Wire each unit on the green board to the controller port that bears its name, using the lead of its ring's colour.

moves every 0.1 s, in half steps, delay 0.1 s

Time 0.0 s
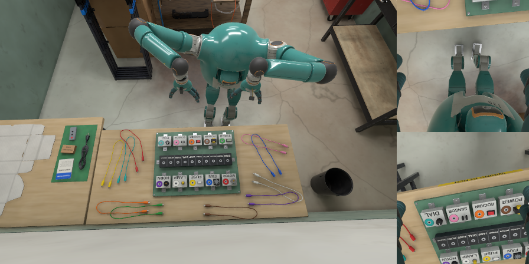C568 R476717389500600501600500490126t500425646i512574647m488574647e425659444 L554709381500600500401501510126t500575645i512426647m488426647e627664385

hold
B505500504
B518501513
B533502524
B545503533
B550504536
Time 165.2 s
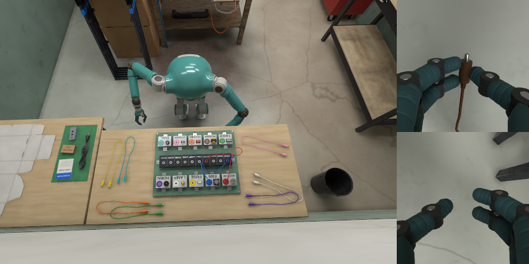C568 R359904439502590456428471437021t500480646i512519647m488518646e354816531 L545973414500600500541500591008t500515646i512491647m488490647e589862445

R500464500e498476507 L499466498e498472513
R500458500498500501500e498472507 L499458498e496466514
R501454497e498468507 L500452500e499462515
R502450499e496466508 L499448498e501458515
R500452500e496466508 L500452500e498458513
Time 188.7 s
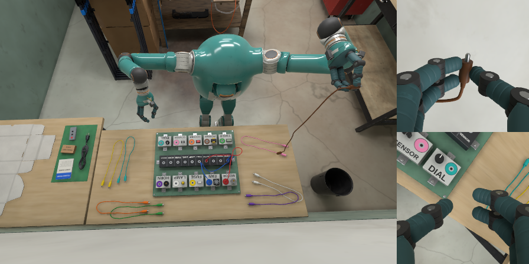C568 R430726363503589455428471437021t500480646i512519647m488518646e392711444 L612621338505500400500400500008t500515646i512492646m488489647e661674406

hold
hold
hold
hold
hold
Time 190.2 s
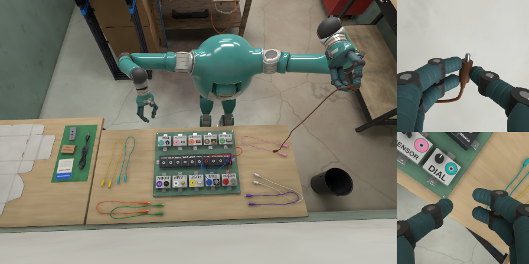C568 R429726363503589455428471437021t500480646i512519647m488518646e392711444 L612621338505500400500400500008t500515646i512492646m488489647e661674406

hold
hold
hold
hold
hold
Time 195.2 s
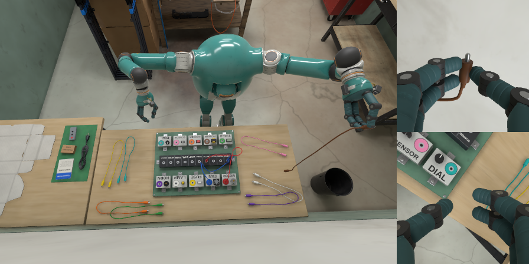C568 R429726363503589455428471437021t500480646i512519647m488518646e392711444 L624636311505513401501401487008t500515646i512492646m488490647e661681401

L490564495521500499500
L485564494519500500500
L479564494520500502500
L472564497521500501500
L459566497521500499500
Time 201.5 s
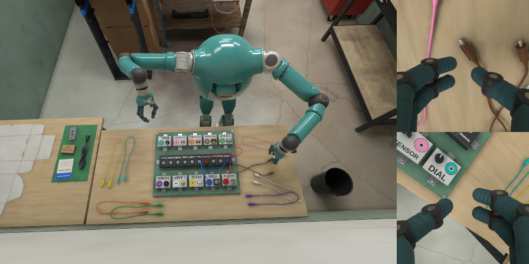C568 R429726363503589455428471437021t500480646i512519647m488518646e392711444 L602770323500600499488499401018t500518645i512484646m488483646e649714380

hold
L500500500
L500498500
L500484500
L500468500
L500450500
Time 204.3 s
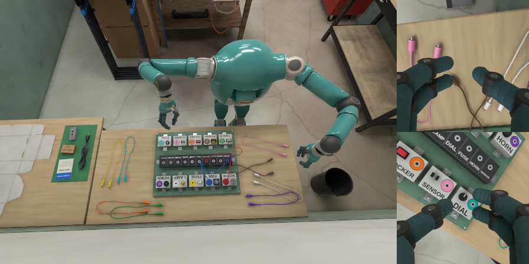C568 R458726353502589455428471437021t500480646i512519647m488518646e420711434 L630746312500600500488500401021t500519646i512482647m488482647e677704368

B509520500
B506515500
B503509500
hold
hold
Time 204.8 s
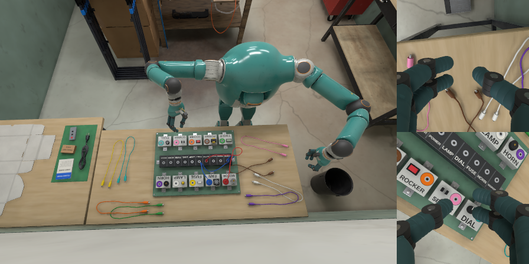C568 R469726349502590455428470437021t500480646i512519647m488518646e431711430 L641746309500600500488500401021t500519646i512482647m488482647e687704364

hold
hold
hold
hold
hold
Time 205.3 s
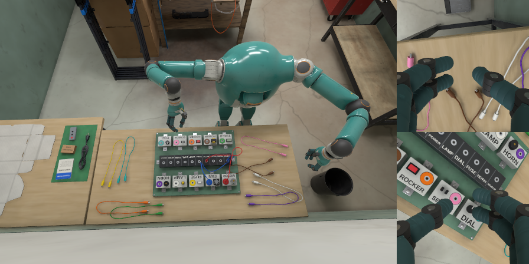C568 R468726350502589455428471437021t500480646i512519647m488518646e431711430 L641746309500600500488500401021t500519646i512482647m488482647e687704364

R500496500 L508486510498500501500
R500492500 L518468523496500499500
L531450538494500500500e537460543
L542440551492500501500e547446560
L554432567487500500500e557448584
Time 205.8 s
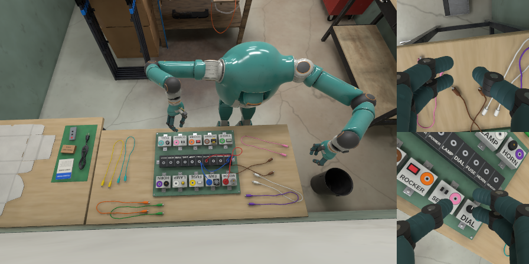C568 R468725350503589455428471437021t500480646i512519647m488518646e431710430 L646737315500600495488495401021t500519646i512482647m488482647e692699370

L562434579485500499500
L571452588483500499500
L577476593484500501500
L577488593484500501500
L571494588485498499500e499426683
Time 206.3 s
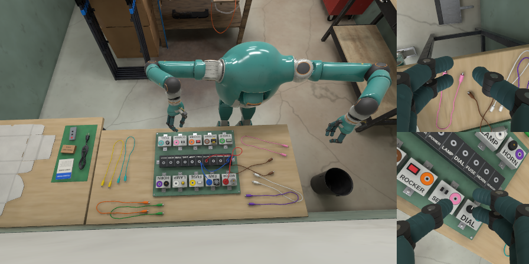C568 R468725350503589455428471437021t500480646i512519647m488518646e431710430 L662725335501598481488481403021t500519646i512482647m488482647e707685402

L561498577487498500500e479442661
L553500565490500501500e472464633
L547500552492500501500
L540500544494500500500
L531502538496500499500e480502561
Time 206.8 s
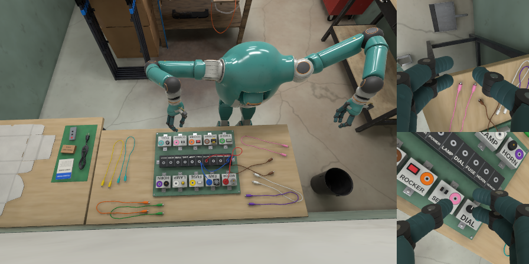C568 R468725350503589455428471437021t500480646i512519647m488518646e431710430 L679724356501595469487469406021t500519646i512482647m488482647e702671443

L528502533496500499500e489516550
L518502522e495516529
hold
L502500499
hold
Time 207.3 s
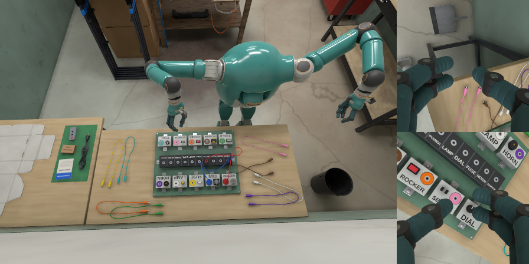C568 R468725350503589455428471437021t500480646i512519647m488518646e431710430 L683725362502594467487467406021t500519646i512482647m488482647e699673454

hold
hold
R501502497499498498500
R503506495501496496500
R504510494502494493500e502516493
R508512491501492491500e501518491
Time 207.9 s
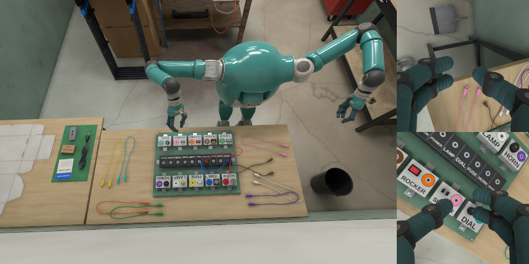C568 R469725349505589456429472436021t500480646i512519647m488518646e431711430 L684724362502594467487467406021t500519646i512482647m488482647e699673454

R511514488501490489500e501520491
R514518485501488489500e502522487
R517522482502486487500e502532480
R521522480501484483500e504534480
R526524477500482481500e504536480
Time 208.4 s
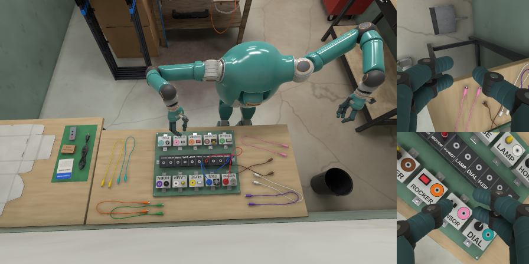C568 R473731345520589459434481427021t500480646i512519647m488518646e431717426 L684725362502594467487468406021t500519646i512482647m488482647e699673454

R533526472499478479500e506536473
R538526469499476477500e508542468
R544526467496474476500e512544465
R553526464496472476500e513546458
R559526462496472476500e515544451
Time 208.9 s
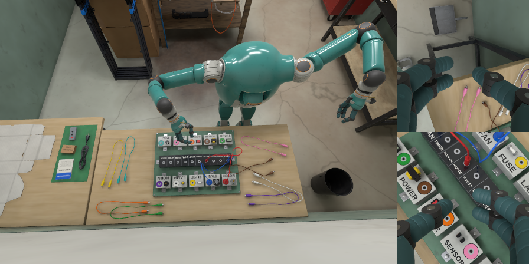C568 R484737337547581466449493414021t500480646i512519647m488518646e433728418 L684724362502594467487467406021t500519646i512482647m488482647e699673454

R567522459494470475500e520542447
R575520459491468473500
R583516458491468473500
R590516460492466475500e530532431
R597512462491466478500e533524428
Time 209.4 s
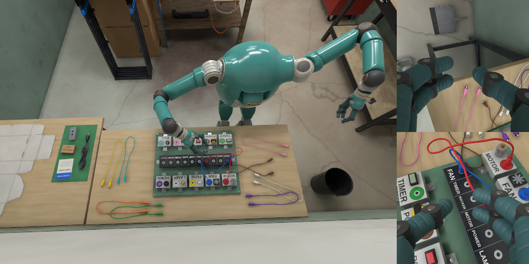C568 R505743326574565480476497403021t500480646i512519647m488518646e439739402 L684724362502594467487468406021t500519646i512482647m488482647e699673454

R602510464489466478500e537520427
R606506469487466479500e541514426
R610504474488466483500e545508424
R611502478489468485500e548500423
R611502485487468487500e550494427 L500500500
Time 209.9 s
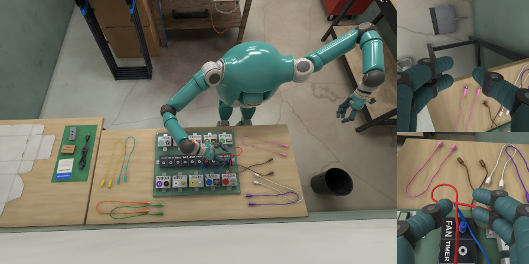C568 R535744318588548502508489401021t500480646i512519647m488518646e450744381 L684724362502594467487467406021t500519646i512482647m488482647e699673454

R610504489488470489500e550488429
R608502494487470492500e553480432
R602504498485472494500e553476436
R595506500486474496500e550470441
R588510505487476498500e550468446
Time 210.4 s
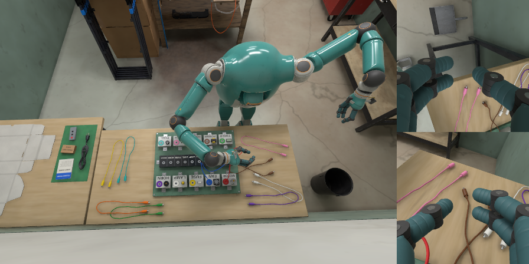C568 R564745317588542522535475409021t500480646i512519647m488518646e465739362 L684724362502594467487468406021t500519646i512482647m488482647e699673454

R580508505485480501500e548464453
R571512506484480503500e547464457
R563512507484482503500e546462462
R556512505485484505500e542462467
R547512503485486505500e539462470
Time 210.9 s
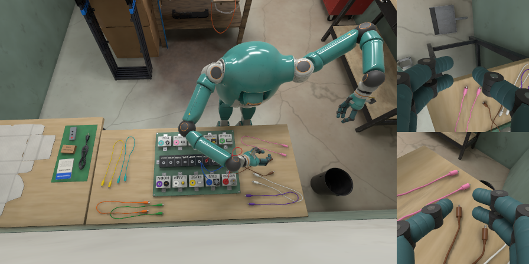C568 R583748319583546532550465421021t500480646i512519647m488518646e479730348 L684724362502594467487468406021t500519646i512482647m488482647e699673454

R540514501487488504500e536466475
R534510499487490506500e531466479
R527510499487490506500e528470482
R521512499489492506500e523476488
R516506499491494503500e518478492
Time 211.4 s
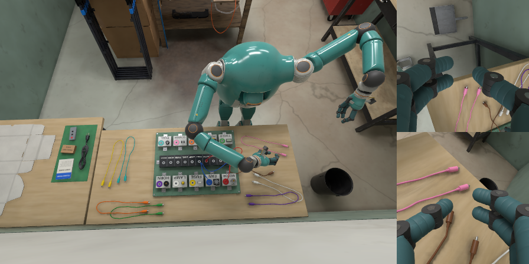C568 R594751319576554535561458433021t500480646i512519647m488518646e489721342 L684725362502594467487468406021t500519646i512482647m488482647e699673454

R512506498494496502500e515482493
R508506497496498501500
R504502499496498501500
hold
hold
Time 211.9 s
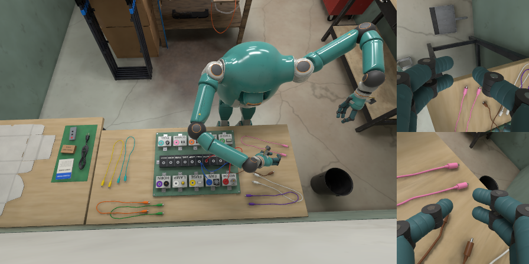C568 R597753318574558535564456438021t500480646i512519647m488518646e492717340 L684724362502594467487468406021t500519646i512482647m488482647e699673454

R500496500
R500478500
R501464502
R505484503
R508518504
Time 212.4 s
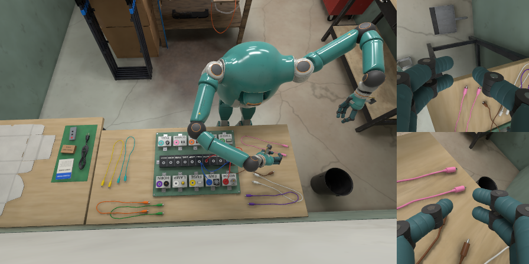C568 R597748319573558535565456438021t500480646i512519647m488518646e492715340 L684724362502594467487467406021t500519646i512482647m488482647e699673454

R508558504
R508582504e509540503
R506580504502500499500e510536505
R503564503e508532506
R508550504
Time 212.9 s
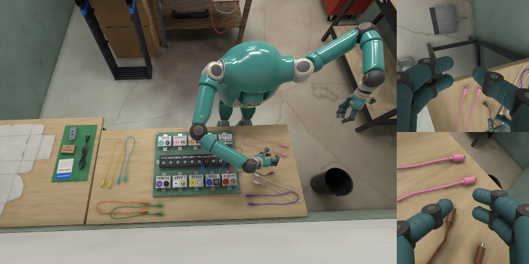C568 R599765320574558535564456437021t500480646i512519647m488518646e495722341 L684724362502594467487467406021t500519646i512482647m488482647e699673454

R510544505
R508524504
hold
hold
R499520496
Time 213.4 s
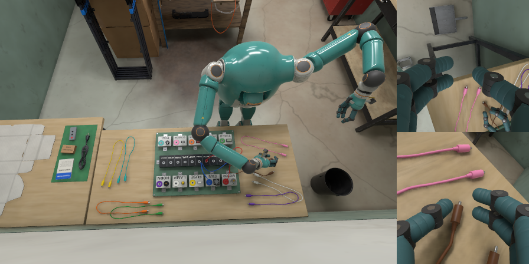C568 R600772321574558535564456437021t500480646i512519647m488518646e497727342 L684724362502594467487468406021t500519646i512482647m488482647e699673454

R500538494
R501540496
R501534497
R499528498
R499530498t500502501i500495500m500497501
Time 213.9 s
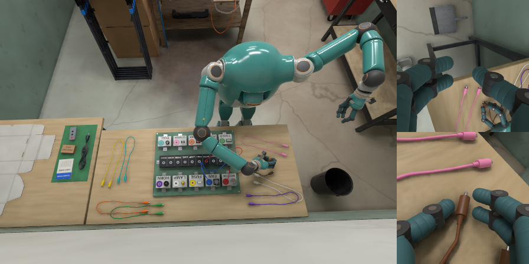C568 R600779320574557536564456437018t500483644i512519647m488518646e499732343 L683724362502594467487467406021t500519646i512482647m488482647e699673454

R499528496499502503500t500501502m500496501
Rt500499503i500495500m500496500
R500520494t500493504i500494500m500499500
Ri500495500
Ri500494500
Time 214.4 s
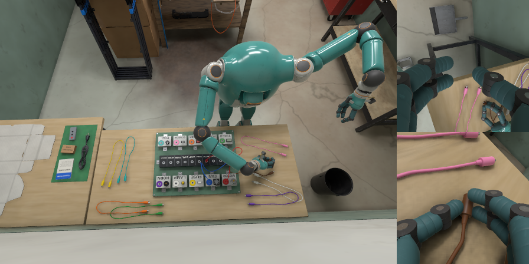C568 R600781320574557536564456437005t500492642i512512647m488517647e499733343 L683724362502594467487467406021t500519646i512482647m488482647e699673454

Ri500494499
Ri500494499
Rt500498502i500496498m500494498
Rt500506498i500491495m500488495
Rt500513494i500487493m500481492
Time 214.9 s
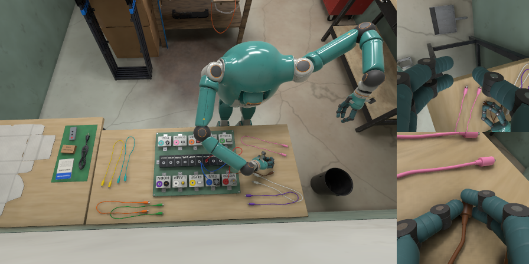C568 R600781320574557536564456437001t500493642i512505646m488517647e499733343 L683724362502594467487467406021t500519646i512482647m488482647e699673454

Rt500514493i500487493m500480491
R499512496m500480492
R499494496
R499472496e493474492
R499450498t500511495i500492497m500482493
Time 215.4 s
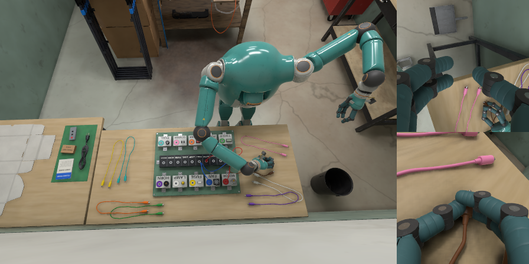C568 R600780320574558535564456437000t500494642i512500643m488516647e499733343 L684724362502594467487468406021t500519646i512482647m488482647e699673454

R499448503t500506498i500497499m500487495
R501470502t500502500i500500501m500490497
R502492499t500503499
Rt500505498i500498499m500489497
hold
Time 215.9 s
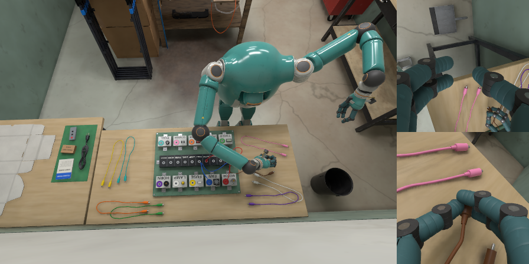C568 R600771320573558535564457437000t500493643i512501645m488516647e497727341 L684724362502594467487467406021t500519646i512482647m488482647e699673454

R498496501
R498480501
R496458499496498499500
R477438499484492497500
R451424499471486495500e445448505
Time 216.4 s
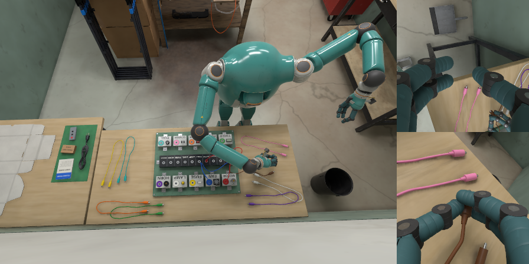C568 R599765319573559534565454439000t500493643i512501644m488515648e496725341 L684724362502594467487467406021t500519646i512482647m488482647e699673454

R425424497458480493500e425444514
R411430498451476493500e416452526
R403444498448472494500t500507497i500497499m500488496e415464536
R398454498444470495500t500506498m500489496e416470545
R396468496442468496500e420476550
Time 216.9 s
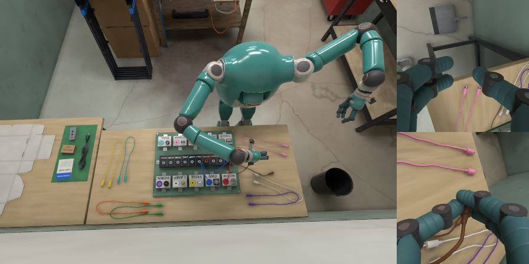C568 R577746319571567522570432480000t500493643i512501644m488515648e476712346 L684724362502594467487467406021t500519646i512482647m488482647e699673454

R396480498443466500500e425482554
R400488497444466502500t500507497e432484556
R400494497444464504500e437484559
R401498499446462507500e440484562
R401500499446462509500e445482564
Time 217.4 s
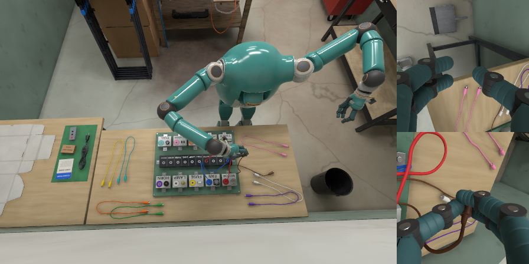C568 R548742317566575505567438540000t500493643i512501645m488515648e455706362 L684724362502594467487467406021t500519646i512482647m488482647e699673454

R398504498448462509500e449480569
R398504498447462511500
R396508498448462515500
R394516499451460516500
R390526498451460518500
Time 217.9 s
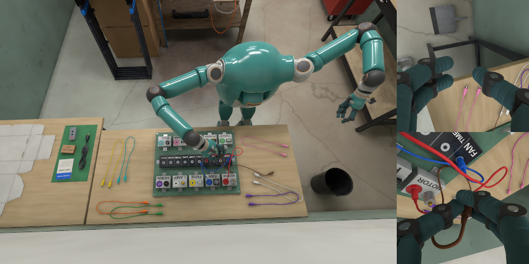C568 R520744317559580489548476584000t500493643i512501645m488515648e442700381 L684724362502594467487467406021t500519646i512482647m488482647e699673454

R392534498454464519500
R405542498461468517500
R422546500469474514500
R451546499478480511500
R472542499486488509500
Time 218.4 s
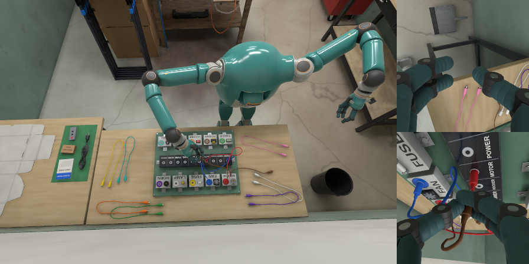C568 R494754316552582476522515596000t500493643i512501645m488515648e436692397 L684724362502594467487467406021t500519646i512482647m488482647e699673454

R489542499493494504500
R498538501497496503500e500508494
R501524502
hold
hold
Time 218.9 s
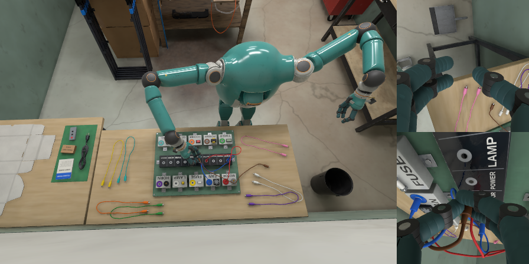C568 R492763315551582474516521597000t500493643i512501645m488515648e436694397 L684724362502594467487467406021t500519646i512482647m488482647e699673454

hold
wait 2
R500508500498500501500
R501516497496500501500
R501518497
R500516500
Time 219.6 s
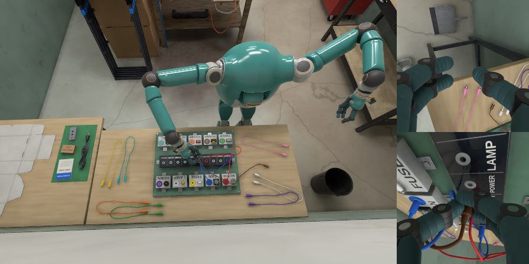C568 R492765315551582473516522596000t500493643i512501645m488515648e436695397 L684724362502594467487467406021t500519646i512482647m488482647e699673454

R500512500
R500510500
hold
Rt500510496i500495498m500488496
Rt500512494i500493497m500486495
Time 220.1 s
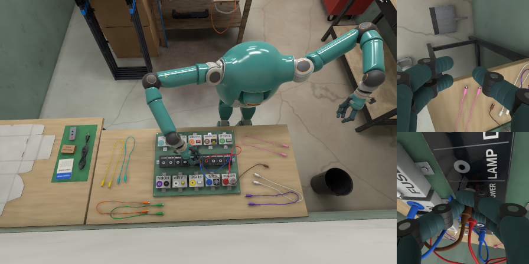C568 R492767315551582473516522596000t500493643i512501645m488515648e436696397 L684724362502594467487467406021t500519646i512482647m488482647e699673454

Rt500514493i500492496m500484494
Rt500516490i500490494m500481492
R500506500501500504500t500518489i500489493m500479491
R502508499502500506500
hold
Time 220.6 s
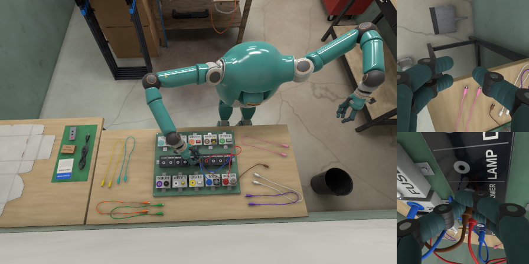C568 R492768315550582473516522596000t500495642i512499644m488515648e436696396 L684724362502594467487467406021t500519646i512482647m488482647e699673454

Rt500516491
hold
hold
R498498501
R498488501
R500482500
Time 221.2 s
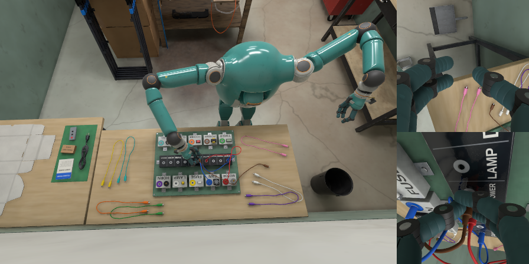C568 R493768315549583473515522596000t500495642i512499643m488515648e436696396 L684724362502594467487467406021t500519646i512482647m488482647e699673454

R500480500t500511494i500494497m500483493
Rt500506498i500498500m500488496
Rt500505498i500499500
hold
hold
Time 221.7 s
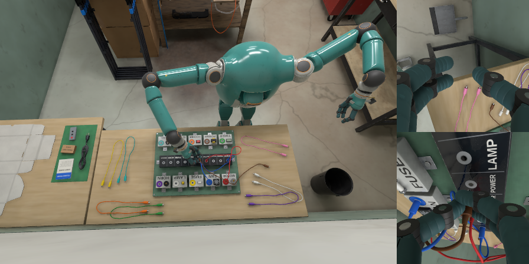C568 R492764315549583473515522596000t500494643i512500645m488516648e436695397 L684724362502594467487467406021t500519646i512482647m488482647e699673454

R501504497504500494500
R501508497508500491500
R499512498
R498514501501500497500
R501514502
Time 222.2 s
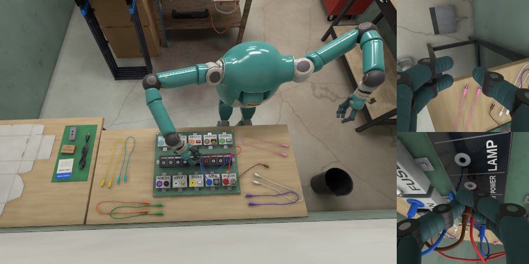C568 R493766315552582476516518597000t500494643i512500645m488516648e436697395 L684724362502594467487467406021t500519646i512482647m488482647e699673454

R500512500
R500508500
Rt500509496i500495497m500487495
Rt500511495i500494497m500485495
Rt500513494i500492496m500483494
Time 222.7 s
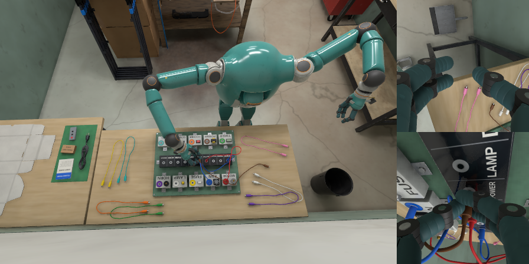C568 R493767315553582476516518597000t500494643i512500644m488515648e436698395 L684724362502594467487467406021t500519646i512482647m488482647e699673454

Rt500516492i500490495m500480492
R501506502498500501500t500517490i500489494m500478491
R501508502
R499508503498500501500t500517490i500489494
Rm500478490
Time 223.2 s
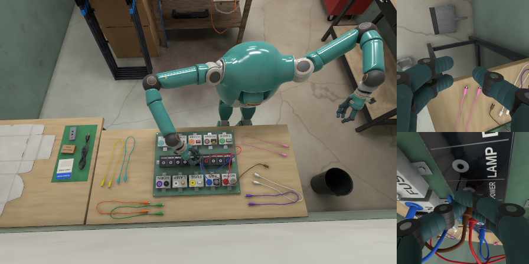C568 R493768315553581475516519597000t500495642i512499644m488516648e436698396 L684724362502594467487467406021t500519646i512482647m488482647e699673454

hold
hold
R500498500
R500490500
R500482500t500514492i500491495m500479491
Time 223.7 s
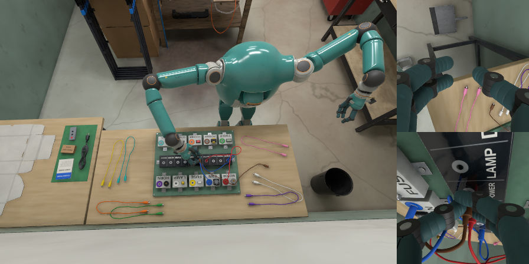C568 R493768315553581475516520597000t500495642i512499644m488515648e436697396 L684724362502594467487467406021t500519646i512482647m488482647e699673454

R500480500t500509496i500496498m500484494
R500488500t500505498i500498499m500487495
R500496500i500498499
hold
Rm500488495
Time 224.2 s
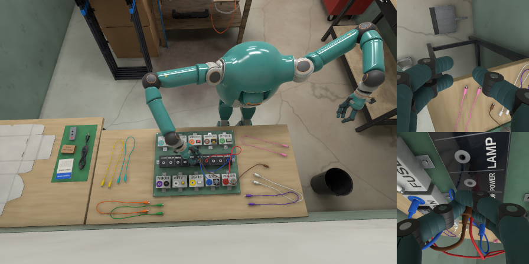C568 R493764315552581475516519597000t500494643i512500644m488516648e436696396 L684724362502594467487467406021t500519646i512482647m488482647e699673454

hold
R500506500501500497500
R499514498503500495500
R499516498
R500514500
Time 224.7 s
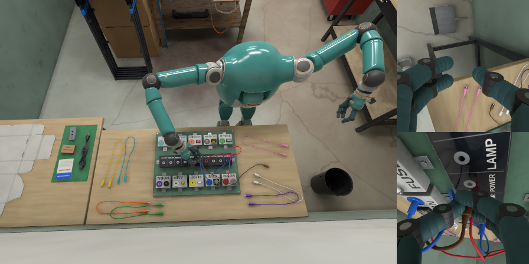C568 R493765315554581476517518597000t500494643i512500644m488516648e436697396 L684724362502594467487467406021t500519646i512482647m488482647e699673454

R501512502
R500510500
Rt500508496i500496498m500487495
R500506500500500500500t500510495i500495497m500485494
Rt500512494i500493496m500484494
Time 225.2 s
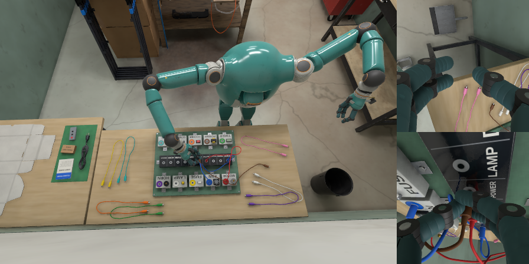C568 R493767315554580475517518597000t500494643i512500644m488515648e436698396 L684724362502594467487467406021t500519646i512482647m488482647e699673454

Rt500514493i500492496m500482493
R501504502t500517491i500489495m500479492
R501498502t500518490i500489494m500478491
R500490500
R500484500
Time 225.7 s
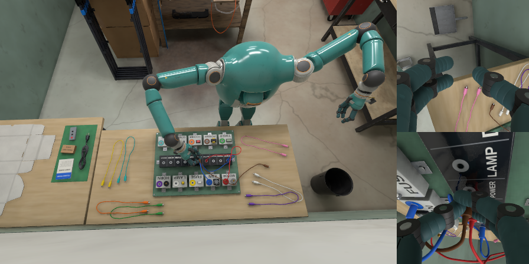C568 R493767315554580475517518597000t500495643i512499644m488515648e436698396 L684724362502594467487468406021t500519646i512482647m488482647e699673454

R500482500t500512494i500493496m500481492
Rt500506498i500498499m500486495
R500496500t500505498m500487495
Ri500498499
Rt500507497
